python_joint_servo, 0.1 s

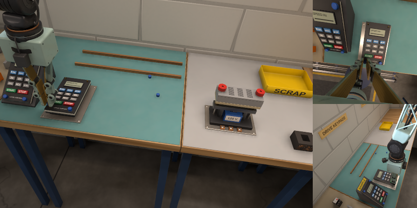R joints 6 25 138 0 16 -7, 520 -52 83, 0 0 -100, 0 -100 0, 12. Torso joints 146. Camera -35 -448 669, 71 5 -70, 13 -99 6
arm.servo_j([0.106, 0.445, 2.417, 0.006, 0.280, -0.115])
arm.gripper.move(0.012)
torso.move(0.146)

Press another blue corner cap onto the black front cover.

arm.servo_j([0.104, 0.465, 2.423, 0.006, 0.253, -0.113])
arm.gripper.move(0.000)
